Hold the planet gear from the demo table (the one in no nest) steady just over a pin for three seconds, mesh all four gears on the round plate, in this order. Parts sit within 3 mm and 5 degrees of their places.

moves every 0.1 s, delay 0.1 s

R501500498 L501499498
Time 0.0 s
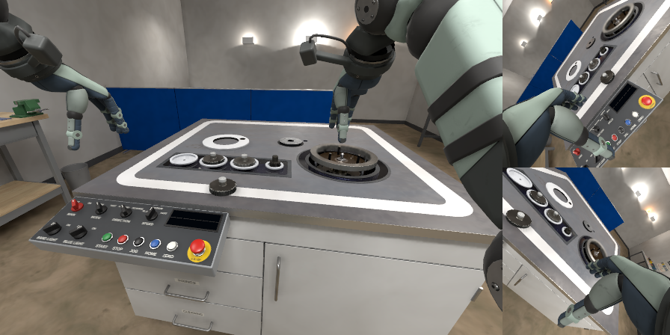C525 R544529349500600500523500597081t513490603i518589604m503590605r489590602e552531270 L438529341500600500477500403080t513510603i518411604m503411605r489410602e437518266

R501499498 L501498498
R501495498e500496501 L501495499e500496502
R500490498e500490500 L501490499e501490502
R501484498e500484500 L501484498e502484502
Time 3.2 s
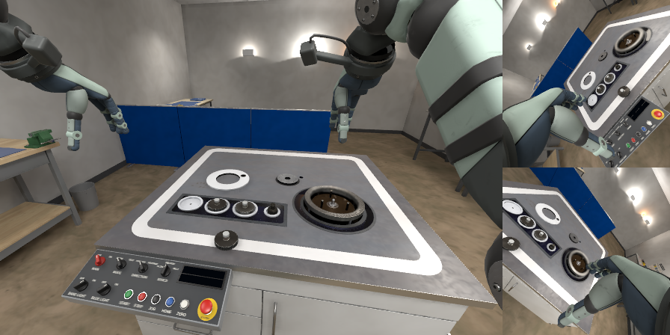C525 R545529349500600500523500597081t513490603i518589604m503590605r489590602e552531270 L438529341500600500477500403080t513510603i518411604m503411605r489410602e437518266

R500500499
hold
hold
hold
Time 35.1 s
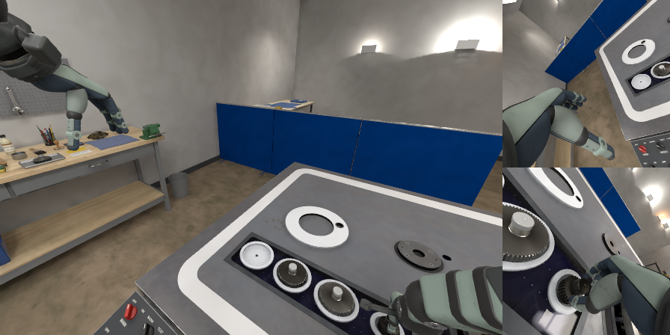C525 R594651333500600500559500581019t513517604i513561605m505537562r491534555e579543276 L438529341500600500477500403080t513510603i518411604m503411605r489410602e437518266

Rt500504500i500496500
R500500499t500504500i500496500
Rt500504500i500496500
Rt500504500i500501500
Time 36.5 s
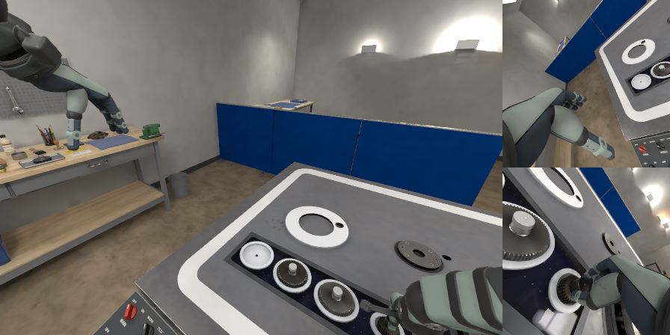C525 R594650332500600499559500581010t512524604i514556605m505537556r491534551e579542275 L438529341500600500477500403080t513510603i518411604m503411605r489410602e437517266

R501467499m500500498r500501498
R508464496
R520466494
R534476490m500501499r500501498
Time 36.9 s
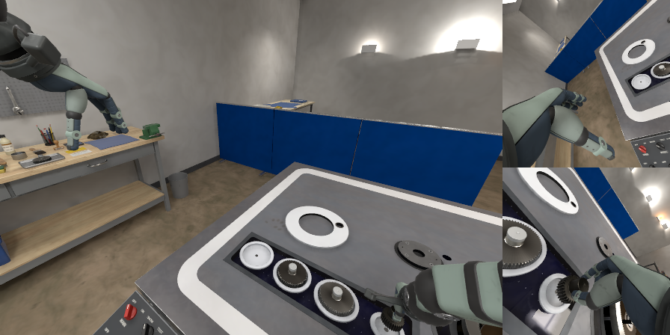C525 R596638332500600500558500581010t513524604i514556605m505537554r491535549e580534266 L438529341500600500477500403080t513510603i518411604m503411605r489410602e437517266

R546487486
R553496484
R554498484
R554498483
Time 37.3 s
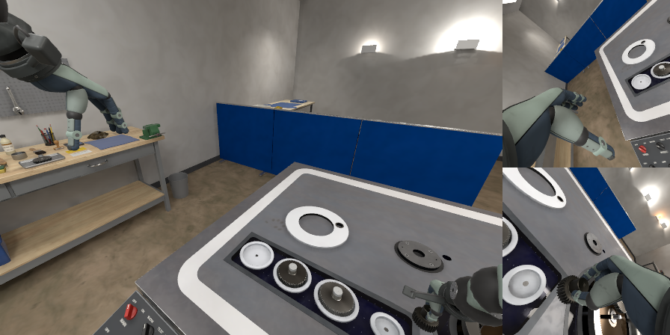C525 R614634327500600500558500581010t513524604i514556605m505538553r491536547e591534258 L438529341500600500477500403080t513510603i518411604m503411605r489410602e437518266

R552497483
R552498483
R553497483e526514485
R553498484e524516486
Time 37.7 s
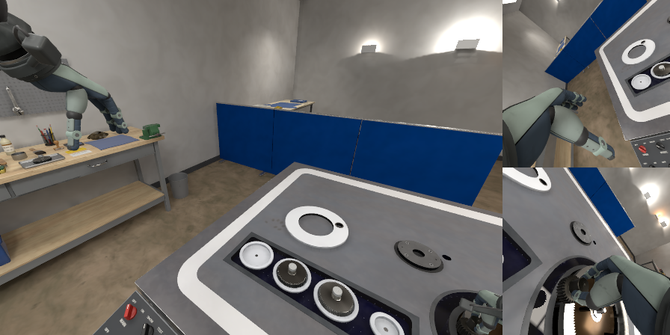C525 R636634320499600500558501581010t513524604i514556605m505538553r491536547e602538251 L438529341500600500477500403080t513510603i518411604m503411605r489410602e436518266

R553498484e522517489
R550498484e519517492
R545497486t503519493r500501500e517516494
R538498487
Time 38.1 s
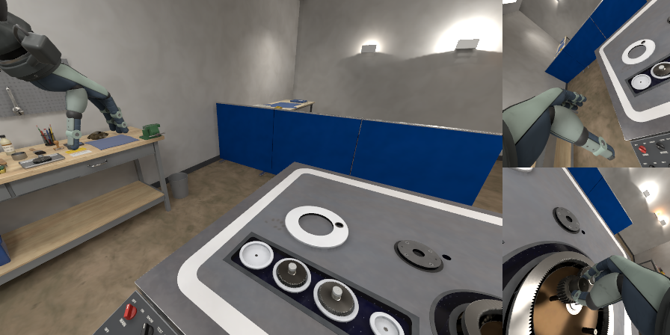C525 R658634314499600500558501581010t513524604i514556605m505538553r491536547e610545247 L438529341500600500477500403080t513510603i518411604m503411605r489410602e436517266

R532499489
R521502492
R510506496
R502507499
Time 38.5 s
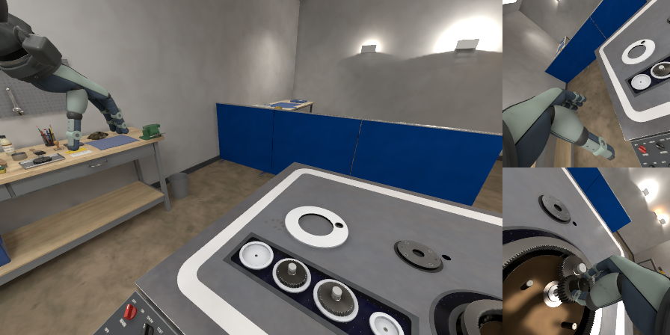C525 R670635310499600500558500581010t514524604i514556605m505538553r491536547e614550246 L438529341500600500477500403080t513510603i518411604m503411605r489410602e436518266

R498503500
hold
hold
hold
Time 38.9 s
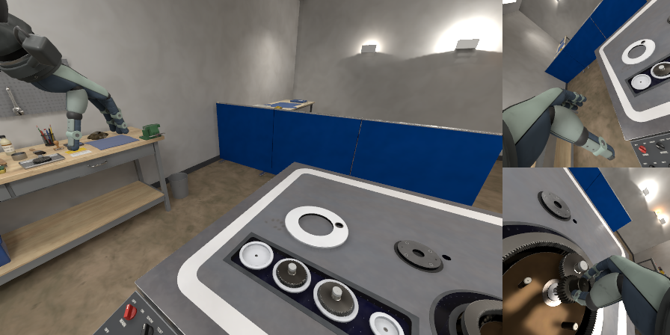C525 R670638310500600500558500581010t514524604i514556605m505538553r491536547e615551246 L438529341500600500477500403080t513510603i518411604m503411605r489410602e436518266

hold
hold
R498497500
hold
hold
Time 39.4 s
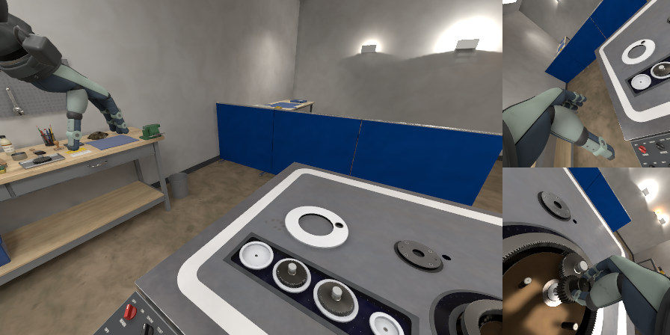C525 R670637311499600500558500581010t514524604i514556605m505538553r491536547e615551246 L438529341500600500477500403080t513510603i518411604m503411605r489410602e436518266

R498497499
Rt503518494
hold
R498499499500499500500
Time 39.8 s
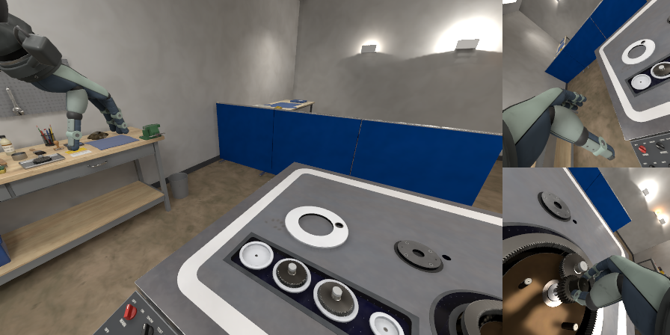C525 R670637311500600500558500581010t514524604i514556605m505538553r491536547e615551246 L438529341500600500477500403080t513510603i518411604m503411605r489410602e436517266

R498501499500498500500
R498503499500497500500
R498503499500497499500
R499502499500497499500
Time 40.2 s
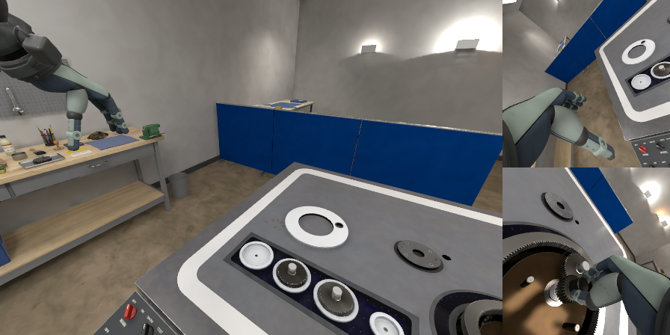C525 R670639311500600500556500583010t515524604i514556605m505538553r491536547e615552246 L438529341500600500477500403080t513510603i518411604m503411605r489410602e436518266

R499502499500498500500
R498502499
R498502499500499500500
R498501499
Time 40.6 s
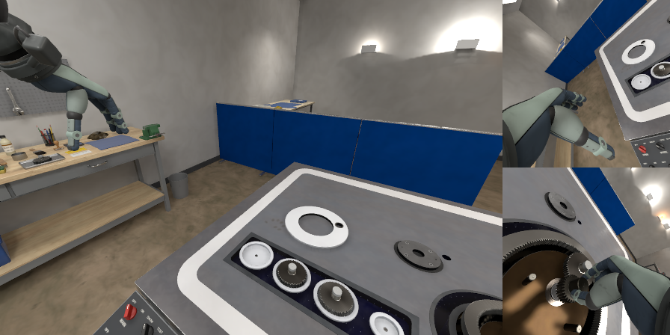C525 R670641311500600500554501584010t515524604i514556605m505538553r491536547e616553247 L438529341500600500477500403080t513510603i518411604m503411605r489410602e436517266

R499500499
R499499500
R500499501500499500500
hold
